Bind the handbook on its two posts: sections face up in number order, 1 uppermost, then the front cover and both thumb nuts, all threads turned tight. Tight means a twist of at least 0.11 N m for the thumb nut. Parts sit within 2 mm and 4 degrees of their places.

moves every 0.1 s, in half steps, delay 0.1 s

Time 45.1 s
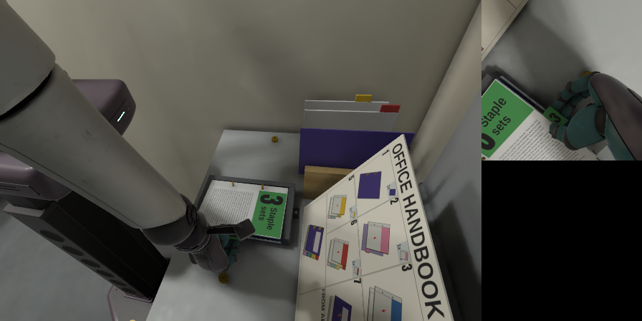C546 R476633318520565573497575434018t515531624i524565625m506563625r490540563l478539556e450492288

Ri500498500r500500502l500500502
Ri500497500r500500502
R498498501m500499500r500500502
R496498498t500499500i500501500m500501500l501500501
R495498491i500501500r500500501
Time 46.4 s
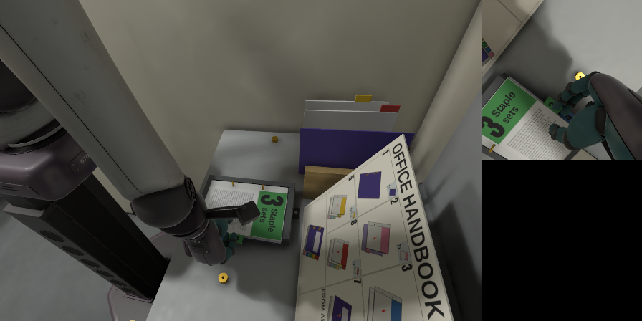C546 R479616319515568572492574433019t515530624i524564625m507564625r490541566l479539559e454474319

R573400578494500522500
R578406582493500520500
R580410585494500517500
R584414588494500513500
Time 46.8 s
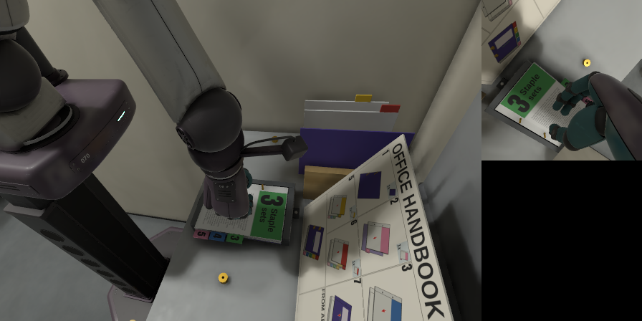C546 R491600331507571570483570430019t515530624i524564625m507564625r490541566l479539559e451467342

R585420590493500511500
R586422591494500510500
R587428593493500508500
R588434595492502507500
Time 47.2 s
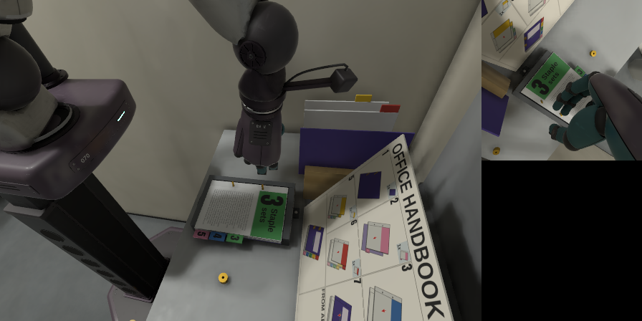C546 R505587346502575567478565427019t515530624i524564625m507564625r490541566l479539559e449467354

R589450597493502504500
R592474599493502504500
R594498602492502502500
R595518604491500501500
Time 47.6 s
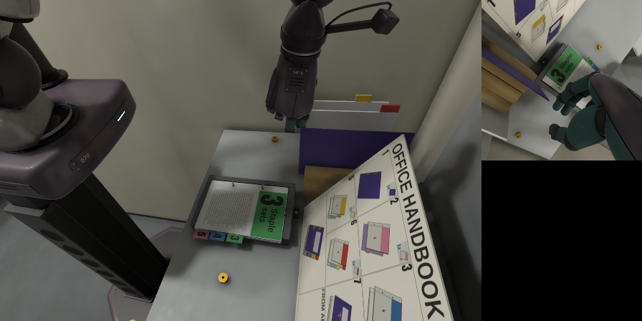C546 R518580359500577564476562425019t515530624i524564625m507564625r490541566l479539559e451470360

R594528602490500499500
R592536602489502497500
R592540602488502495500
R591546600488502491500
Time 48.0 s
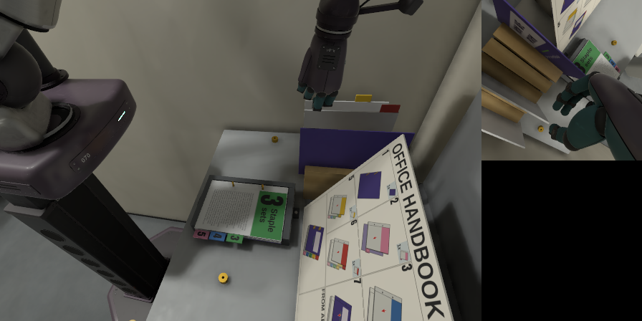C546 R536585378500581558475556421019t515530624i524564625m507564625r490541566l479539559e463486371

R582550593486502487500
R571554582485502483500
R553550564485502483500
R538540545489500485500
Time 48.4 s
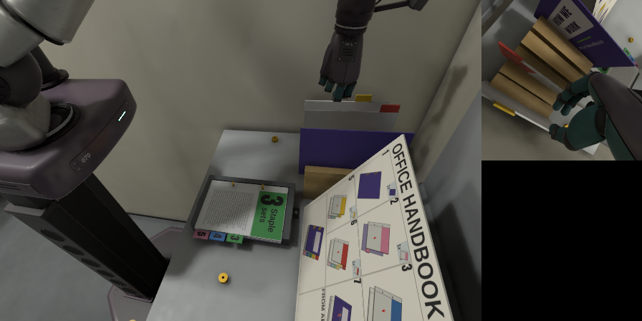C546 R548592391505585552477552417019t515530624i524564625m507564625r490541566l479539559e468498377

R523526528491500489500
R513512514496500493500
R503504505
hold
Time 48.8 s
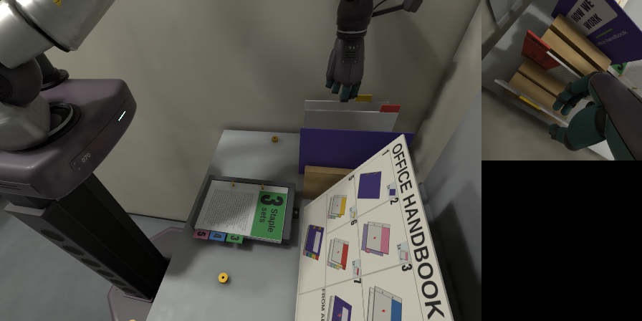C546 R554598397510588547480548414019t515530624i524564625m507564625r490541566l479539559e470506382

hold
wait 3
R497496495
hold
hold
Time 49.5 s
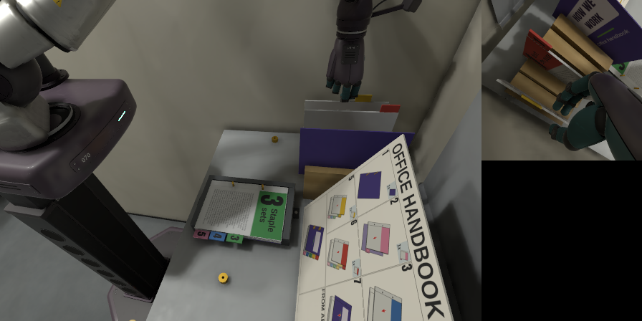C546 R554598397511588547480548415019t515530624i524564625m507564625r490541566l479539559e470506382

hold
hold
R496518500497500499500
R497538502494500501500
R497552502
